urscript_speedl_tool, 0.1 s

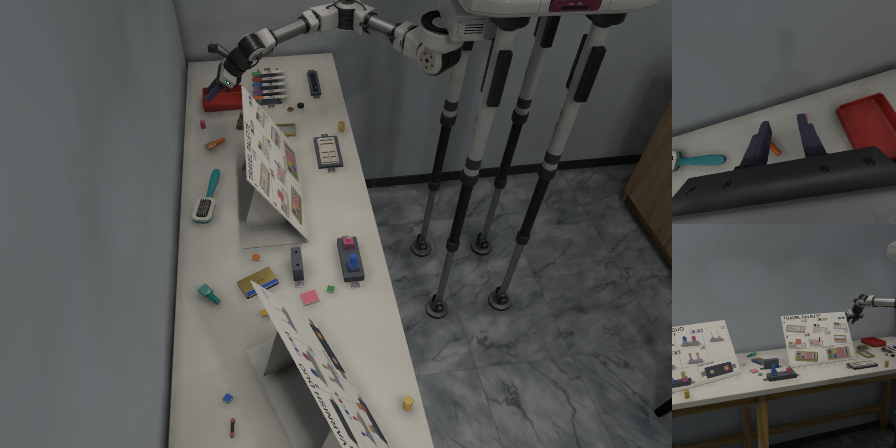R -398 1104 1583, -68 74 -3, -5 0 100, 36. Base. Camera 1271, 1 74 68, 100 -1 0

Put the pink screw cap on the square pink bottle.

speedl(in_tool([-0.140, 0.074, 0.158, 0.07, 0.40, -0.09]), a=5)
rq_move(171)
set_base([0.000, 0.000, 0.00])
